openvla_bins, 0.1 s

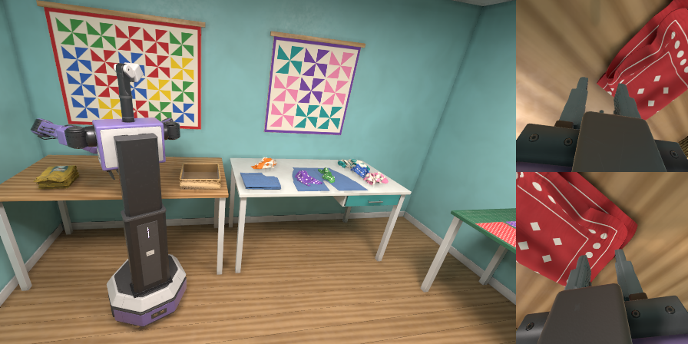R -992 -42 1928, -7 92 38, -87 -24 43, 35. L -1018 28 1787, 5 79 61, 63 -50 60, 38. Base. Camera 881, 9 -91 -39

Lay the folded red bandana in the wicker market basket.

140 129 127 129 128 131 104 129 128 128 125 127 128 103 128 128 128
